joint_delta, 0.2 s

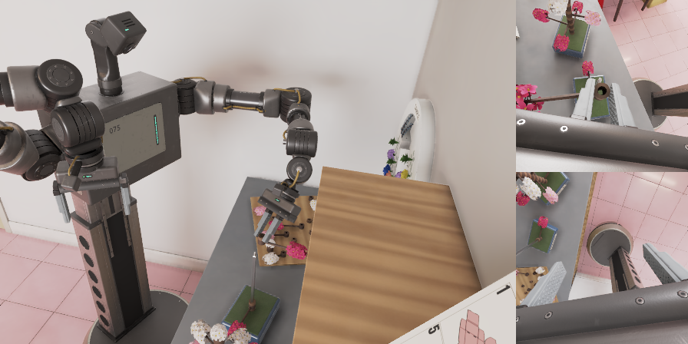R joints 154 41 -118 130 -74 47 -150, 363 -283 539, 0 0 -100, -60 -80 0, 110. L joints 92 32 -94 93 -51 24 -118, 553 70 336, -8 -66 -74, -99 12 0, 21. Torso joints 830. Base. Camera 1014 -626 1086, -48 69 -54, 80 60 5

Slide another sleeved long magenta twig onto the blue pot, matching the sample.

R500501499500499500499500 L496484502497503489510497 B500500500
